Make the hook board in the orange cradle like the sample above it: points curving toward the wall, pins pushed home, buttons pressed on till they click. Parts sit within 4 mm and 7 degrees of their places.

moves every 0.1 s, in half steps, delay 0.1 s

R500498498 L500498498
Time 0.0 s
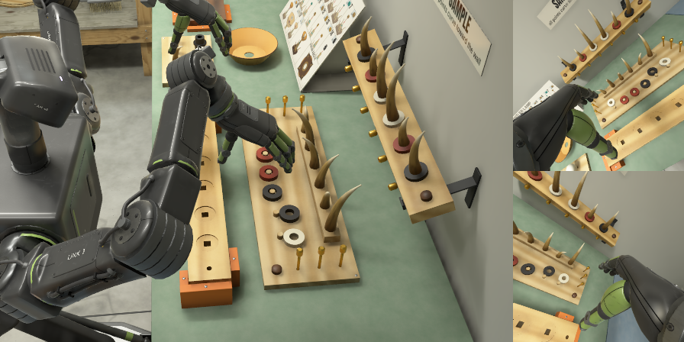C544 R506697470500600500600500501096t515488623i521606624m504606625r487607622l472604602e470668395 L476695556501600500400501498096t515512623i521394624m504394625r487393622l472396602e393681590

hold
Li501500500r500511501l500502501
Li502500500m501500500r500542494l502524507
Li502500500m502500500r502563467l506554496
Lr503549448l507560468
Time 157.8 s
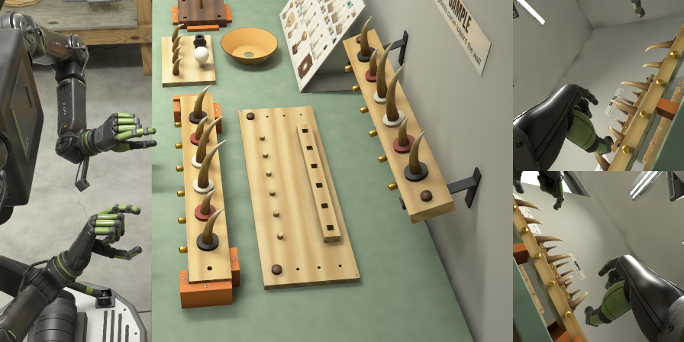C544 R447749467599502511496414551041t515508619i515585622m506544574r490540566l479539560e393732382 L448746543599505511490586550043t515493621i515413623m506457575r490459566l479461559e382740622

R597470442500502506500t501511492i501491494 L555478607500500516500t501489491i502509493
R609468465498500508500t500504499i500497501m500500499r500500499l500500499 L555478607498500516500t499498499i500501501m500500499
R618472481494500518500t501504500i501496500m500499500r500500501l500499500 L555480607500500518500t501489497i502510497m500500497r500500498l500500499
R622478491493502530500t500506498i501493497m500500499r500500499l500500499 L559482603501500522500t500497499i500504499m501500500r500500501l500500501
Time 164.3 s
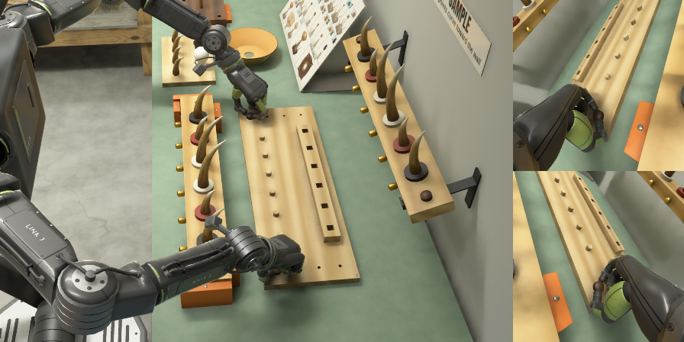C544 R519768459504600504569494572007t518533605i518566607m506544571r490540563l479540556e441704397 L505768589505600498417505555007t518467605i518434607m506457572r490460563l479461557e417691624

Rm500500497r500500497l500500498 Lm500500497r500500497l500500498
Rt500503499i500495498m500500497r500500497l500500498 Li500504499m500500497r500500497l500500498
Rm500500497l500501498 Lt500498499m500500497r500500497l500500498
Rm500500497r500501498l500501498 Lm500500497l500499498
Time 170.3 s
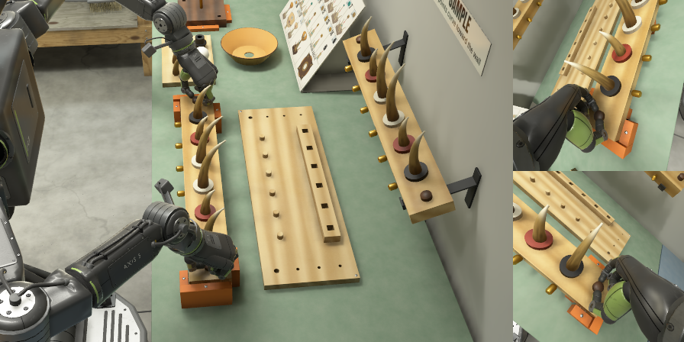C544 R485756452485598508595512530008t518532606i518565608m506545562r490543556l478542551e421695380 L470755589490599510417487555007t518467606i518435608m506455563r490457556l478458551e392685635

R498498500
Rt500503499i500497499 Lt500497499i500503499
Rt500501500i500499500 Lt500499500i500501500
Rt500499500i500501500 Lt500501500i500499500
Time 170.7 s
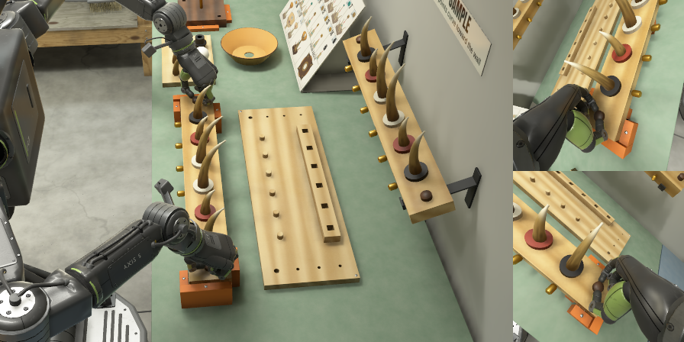C544 R485756452485598508595512530008t518532606i518565608m506545562r490543556l478542551e421696380 L470755589490599510417487555007t518467606i518435608m506455563r490457556l478458551e392685635

Rt500496501i500503500 Lt500504501i500496500
Rt500496500i500504500 Lt500504500i500496500
Rt500496501i500502500m500499502r500499502l500499501 Lt500505501i500498500m500501502r500501502l500501501
Rt499497500m500499506r500497503l501498503 Lt500504500m500501506r500502504l501502503
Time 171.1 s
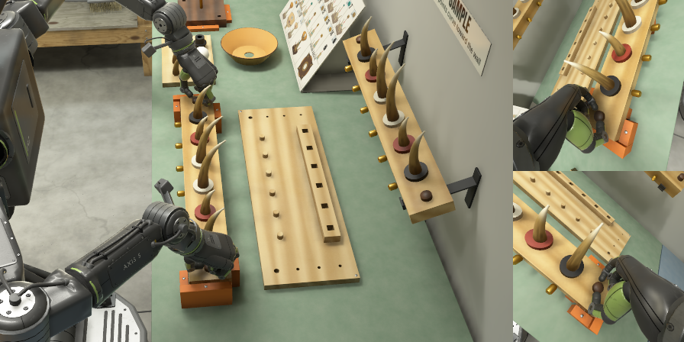C544 R485756452485598508595512530013t518529606i518568608m506545563r490543556l478542551e421696380 L470755589490599510417486555012t518471606i518431608m506455563r490457556l478458551e392685635

Ri499500500r500498506l501498505 Li499501500r501503505l501503504
R498496500t499498500m500500506r500500504l500499503 L498496500m500500506r500501506l501501505
R498488500m500500506r500500503 L498490500t499501500m500500506r500500504
R500480500m500500505r500500502l500500502 L500484498498500498500r500500504l500500503
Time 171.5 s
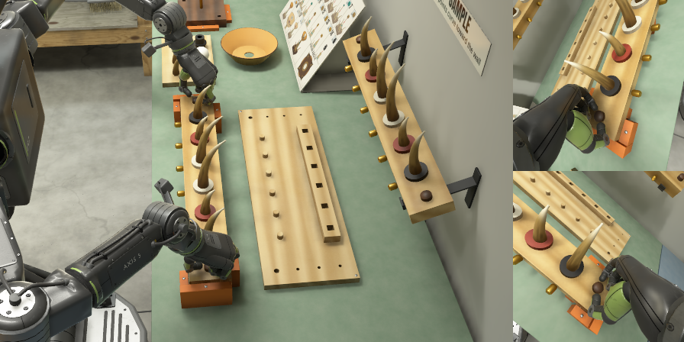C544 R485755452485598508595512530015t517526606i517568608m506544570r490541562l478539555e421695380 L470755589490599510417486555015t518474607i517432608m506456570r490460562l479461556e392685635

R508482502494500490500r500500502 L510486492494500492500r500500502
R516490506490500482500r500500502 L520492487490500488500m500500501r500500502l500500502
R518496510489500480500r500500502l500500502 L520496489488500488500
R516498508492500482500r500500502 L516498492490500490500
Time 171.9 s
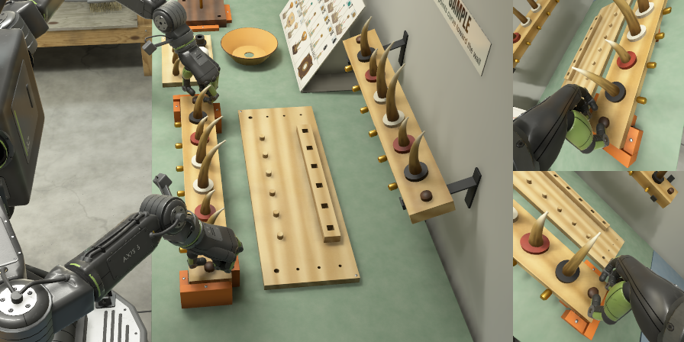C544 R488753452493600503595505529016t517525606i517569608m506544574r490541564l478539557e423695381 L473753587496600504417494555015t517474607i517432608m506456574r490459565l478461559e391686635

R508502504496500488500 L508502496
R500504500498500496500l501500501 L500506498
R498508498 L498508498
R498510500r500499500 L498510500
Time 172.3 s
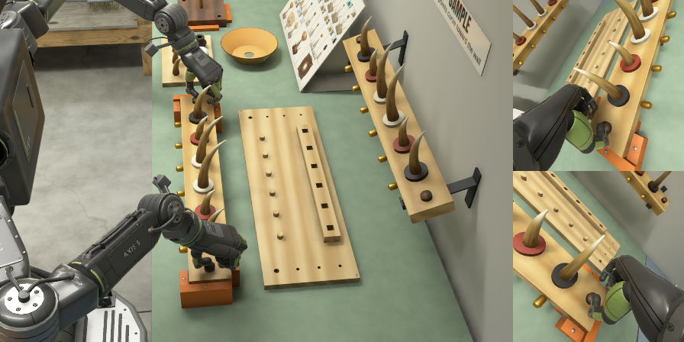C544 R490753453500600500596500529016t517525606i517569608m506544574r490541566l479539559e424696382 L475754586499600501417499555015t517474606i517432608m506457574r490459566l478461559e392687635

R498510500 L498512500
R498512500 L498514500
Lt501501501
hold
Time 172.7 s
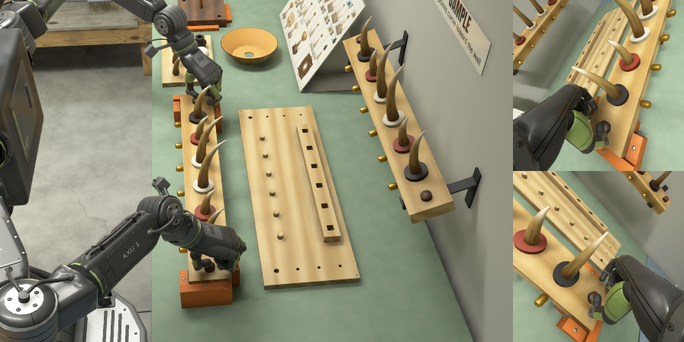C544 R489755453500600500596500529015t516526605i517569608m506544574r490540566l479539559e424696382 L475755586500600501417499555014t517474605i517432608m506457574r490459566l478461559e392687635

Rt501498502 Lt501502502
Rt502498503 Lt501502503
R502506500 L498508500
R500494500 L498498500
R500478498t502498503 L498480500t501502503
R494448498500500498500 L494450502498500498500e484486502
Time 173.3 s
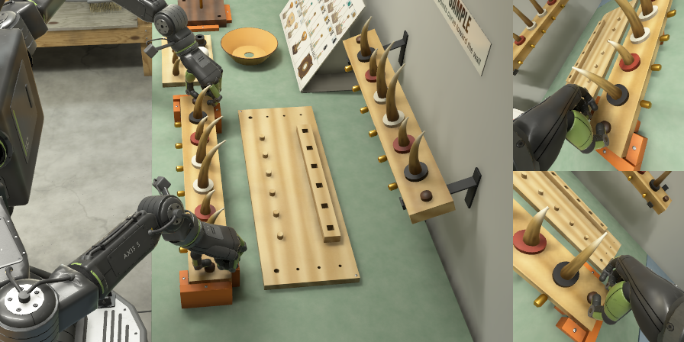C544 R489754453500600500596500529016t517525607i517569608m506544574r490540566l479539559e424696382 L475754586499600501417499555015t517474606i517432608m506457574r490459566l478461559e392687635

R484422496502500496500t500500499 L486422506498500496500t500501500
R476410493502502494500t499501498 L476412511498500494500t499499499
R474416491502502494500 L474416511496500494500
R480436495502500496500e482480492 L482438508t500499499
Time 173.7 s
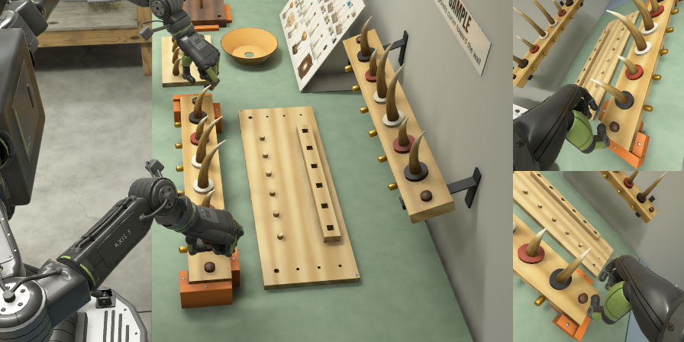C544 R487740452502600501596498529016t518525607i517569608m506544574r490540566l479539559e421693380 L473740587502600500417502555017t517476607i517432608m506457574r490459566l478461559e386685637

R488460496500500498500e490486494 L490462506498500498500
R496482498e498492500 L496482504
R498496498500500500500
hold
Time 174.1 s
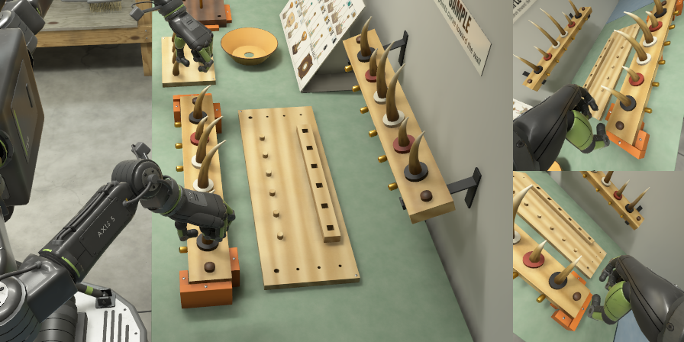C544 R484730451505600501596495528016t517525606i517569608m506544574r490540566l479539559e418690379 L470731589504600498417505555015t517475606i517432608m506457574r490459566l478461559e381685637

hold
R498498500
hold
hold
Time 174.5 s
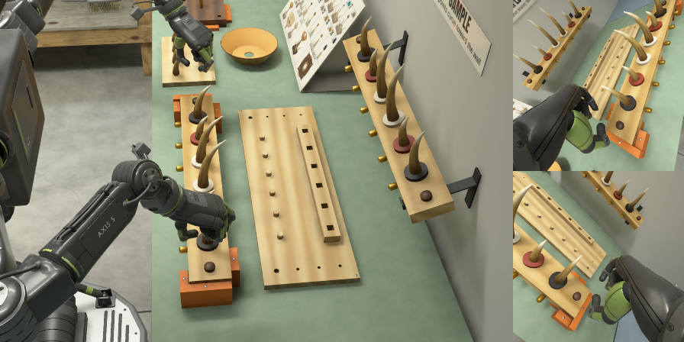C544 R484730451505600501596495528016t517525606i517569608m506544574r490540566l479539559e418689379 L470731589504600498417504555015t517475606i517432608m506457574r490459566l478461559e381686637

hold
hold
hold
hold
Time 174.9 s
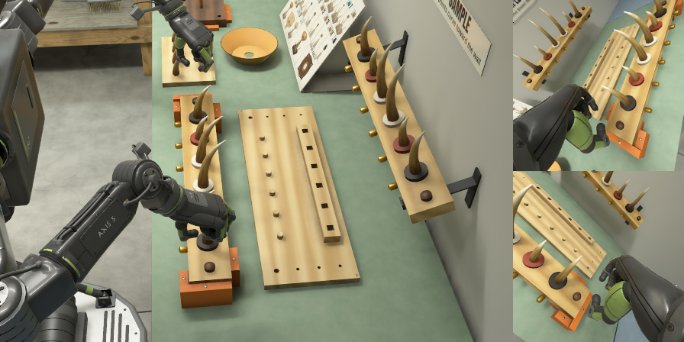C544 R484731451505600501596495528016t517525606i517569608m506544574r490540566l479539559e418689379 L470731589504600498417504555015t517475606i517432608m506457574r490459566l478461559e381686637

done
